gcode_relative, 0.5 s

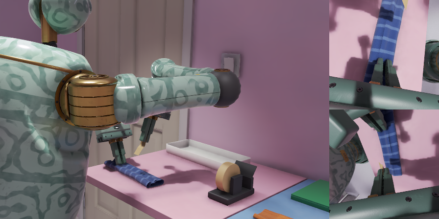R 404 -39 128, -33 1 -94, 94 -4 -33, 2. L 388 63 32, -1 -45 -89, -100 5 -1, 7. Base. Camera -295 -891 414, 66 73 -18, 74 -67 3

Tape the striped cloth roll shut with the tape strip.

T1 G91 G1 X-24.8 Y42.3 Z-48.4 A-0.1 B5.5 C-0.8 S0.0
T2 G91 G1 X0.0 Y0.0 Z0.0 A0.0 B0.0 C0.0 S8.8
